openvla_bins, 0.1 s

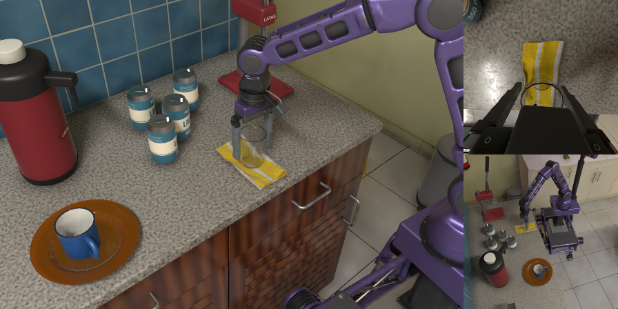R 48 -18 1048, -1 76 65, 81 -38 45, 80. Camera 726, 0 -75 -66

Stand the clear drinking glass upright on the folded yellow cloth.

128 127 126 128 128 128 254
